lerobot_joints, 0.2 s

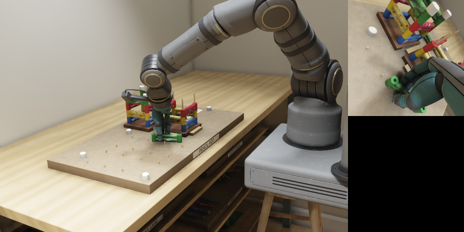R joints 100 -39 123 106 3 55 97, 431 146 842, -4 12 -99, 32 -94 -12, 19, tips 13 23 105, 17 56 106, 3 55 106. Torso joints 476. Base. Camera -145 999 1230, 50 -81 -31, -86 -52 -5
{"j1.pos": 100.3, "j2.pos": -39.4, "j3.pos": 122.7, "j4.pos": 106.1, "j5.pos": 3.3, "j6.pos": 55.3, "j7.pos": 97.3, "grip.pos": 24, "thumb_x.pos": 13.0, "thumb_y.pos": 23.5, "thumb_z.pos": 104.8, "index_x.pos": 17.4, "index_y.pos": 55.6, "index_z.pos": 105.7, "middle_x.pos": 3.0, "middle_y.pos": 55.2, "middle_z.pos": 105.6, "t1.pos": 476.3, "forward.pos": 0.0, "left.pos": 0.0, "turn_left.pos": 0.0}

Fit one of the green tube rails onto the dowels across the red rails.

{"j1.pos": 100.2, "j2.pos": -39.4, "j3.pos": 122.7, "j4.pos": 106.1, "j5.pos": 3.3, "j6.pos": 55.3, "j7.pos": 97.3, "grip.pos": 15, "thumb_x.pos": 13.0, "thumb_y.pos": 30.5, "thumb_z.pos": 104.8, "index_x.pos": 17.4, "index_y.pos": 50.6, "index_z.pos": 105.8, "middle_x.pos": 3.0, "middle_y.pos": 50.2, "middle_z.pos": 105.5, "t1.pos": 476.3, "forward.pos": 0.1, "left.pos": 0.1, "turn_left.pos": 0.0}
